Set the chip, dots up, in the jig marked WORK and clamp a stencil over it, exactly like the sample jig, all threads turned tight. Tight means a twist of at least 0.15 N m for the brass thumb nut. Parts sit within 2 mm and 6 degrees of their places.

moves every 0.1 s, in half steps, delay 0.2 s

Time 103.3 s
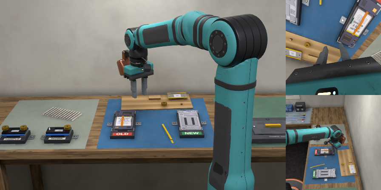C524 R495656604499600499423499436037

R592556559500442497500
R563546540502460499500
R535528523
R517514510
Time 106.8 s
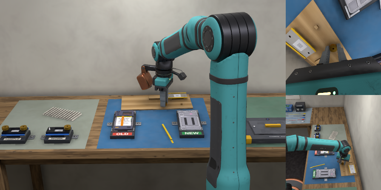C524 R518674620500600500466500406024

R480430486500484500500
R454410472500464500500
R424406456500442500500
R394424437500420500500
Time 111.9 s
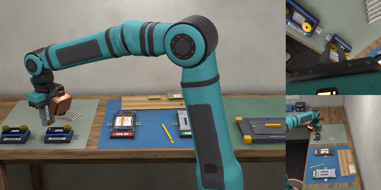C524 R411663559500600500564500577024

R503512500
R503512500
R502508499
R502506499
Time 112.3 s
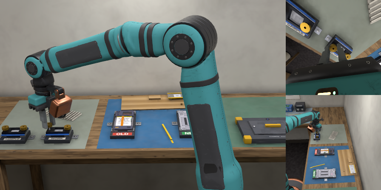C524 R411665559500600500564500577024

hold
R502496499
hold
hold
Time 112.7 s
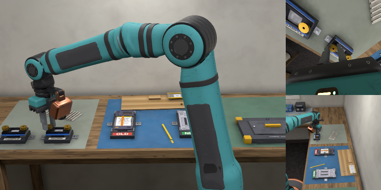C524 R411666559500600500564500577024

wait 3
R503496500500544500500
R503496500500588500500
R503496500500628500500
R503496500500646500500
R503498499502652501500
R503498499502654501500
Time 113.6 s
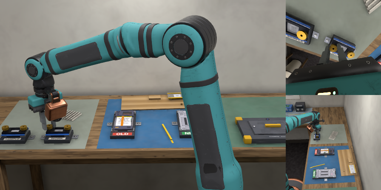C524 R411666559500600500590500544024

R502498498502654500500
R502498500500654500500
R502498500500654500500
R502498499500654500500
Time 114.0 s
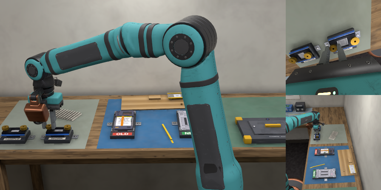C524 R411666559500600500594500467024

R503498500500654500500
R503498500500654500500
R503498499502654501500
R503498499502654501500
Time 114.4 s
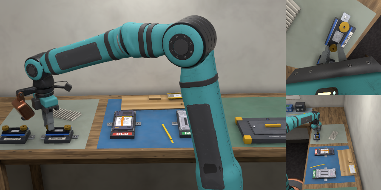C524 R411666559500600500542500409024

R502498498502654500500
R502496500500656500500
R502496499500656500500
R502496499500656500500
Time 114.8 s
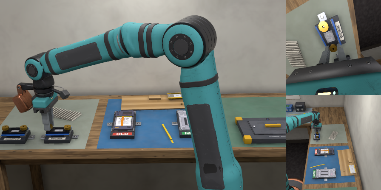C524 R411666559500600500464500407024

R503496500503654500500
R503496500503654500500
R503496499503654499500
R502496499500654500500
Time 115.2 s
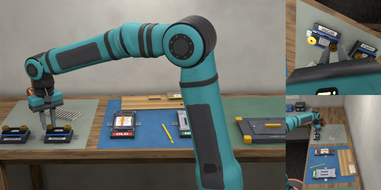C524 R411666559500600500408500462024

R502496498500654500500
R502496500500654500500
R502496499500654500500
R502496499500654500500
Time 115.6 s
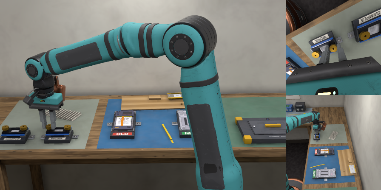C524 R411666559500600500408500540024

R503496500500654500500
R503496500500654500500
R503496499500654500500
R502496499500626500500
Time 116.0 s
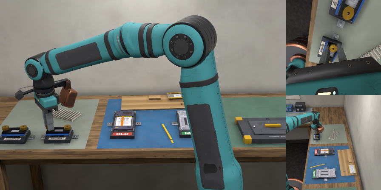C524 R411666559500600500465500594024

R502496500500584500500
hold
R502496500
hold
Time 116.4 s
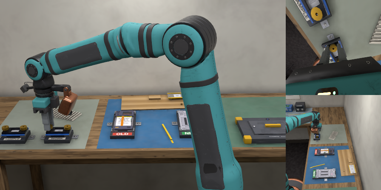C524 R411666559500600500526500596024

hold
R502496499500492500510
R502496499500454500507
R502496499500410500500
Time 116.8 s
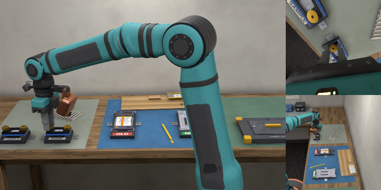C524 R411666559500600500530500595024

R502498499500370500500
R502498500500350500500
R502498498500344500500
R502498499500342500500
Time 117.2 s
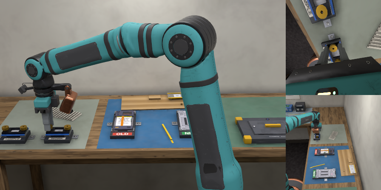C524 R411666559500600500487500599031

R503496499500340500500
R503496500500340500500
R503496500500340500500
R503498498501340502500
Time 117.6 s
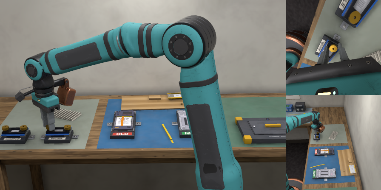C524 R411666559501600500425500566031

R504498499501340502500
R504498500500340502500
R502496500500340500500
R502496501500340500500
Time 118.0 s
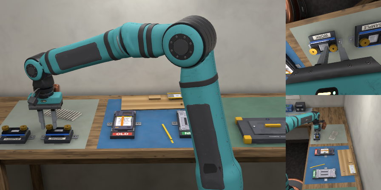C524 R411666559500600501402500478031

R501496498500340500500
R501496499500340500500
R502498499500340500500
R502498499500340500500
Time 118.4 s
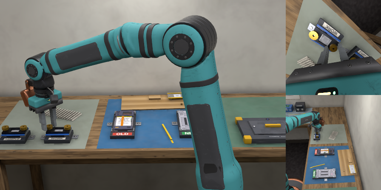C524 R411666559500600501450500413031

R504498499500340500500
R504496500498340500500
R504496501498340500500
R502496501498340499500
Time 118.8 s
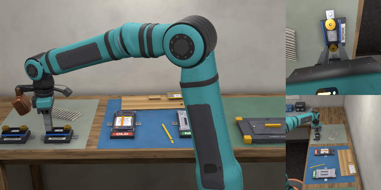C524 R411666559500600501531501405031

R501498498500340500500
R501498499500340500500
R502498499500340500500
R502496499500340500500
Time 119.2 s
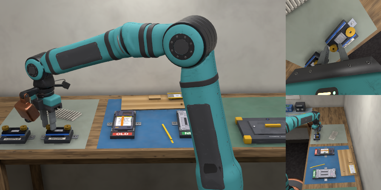C524 R411666559500600500586500449031

R502496500500342500500
R502496498500348500500
R503498499500386500500
hold
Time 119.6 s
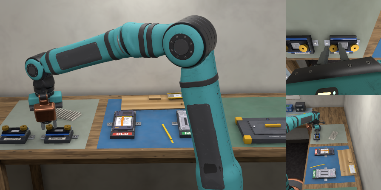C524 R411666559500600500592500539031

hold
hold
hold
hold
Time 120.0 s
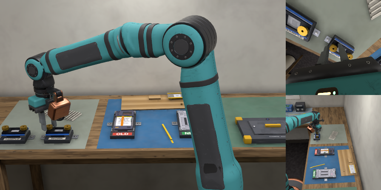C524 R411666559500600500570500571031

R503496500500546500489
R503496500500592500500
R503496500500634500500
R503496500500652500500
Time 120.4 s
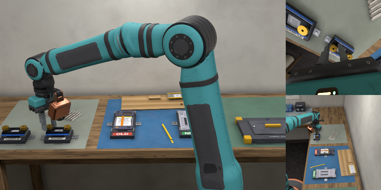C524 R411666559500600500575500566024

R503496499502658501495
R502496499502660501500
R502496500502660500500
R502496500500660500500
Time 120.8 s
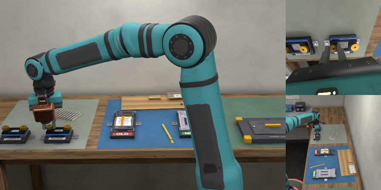C524 R411666559500600500600500495024

R502496499500660500500
R503496501501660502500
R503496500501660501500
R503496499502660501500
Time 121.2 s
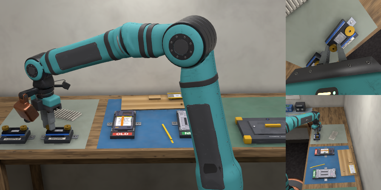C524 R411666559500600500571500430024

R503496499502660501500
R502496498502660500500
R502496500502660500500
R502496500500660502500
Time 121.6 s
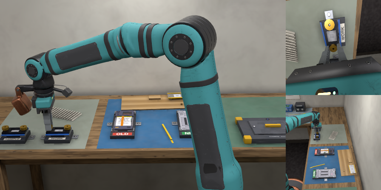C524 R411666559500600500486500401024

R502496499501660502500
R503496500501660502500
R503496500500660500500
R503496499500660500500
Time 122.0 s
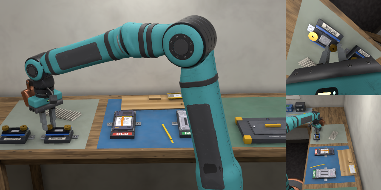C524 R411666559500600500424500436024

R502496499500660500500
R502496498500660500500
R502496500500660500500
R502496499500660500500
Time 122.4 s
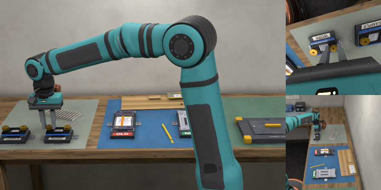C524 R411666559500600500401500513024

R502496499500660500500
R503496500500660500500
R503496500500660500500
R503496499500652500500
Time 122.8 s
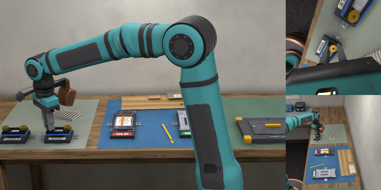C524 R411666559500600500452500588024

R502496498500614500500
R502496500500568500500
hold
hold
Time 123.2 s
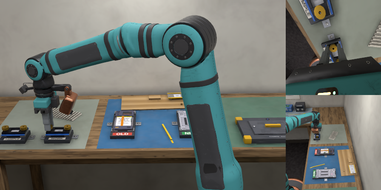C524 R411666559500600500523500597024

hold
hold
R502494499500456500510
R502494499500410500507
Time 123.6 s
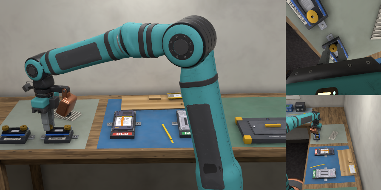C524 R411666559500600500530500595024

R502496499500370500500
R502498500500352500500
R502498498500348500500
R502498498500346500500
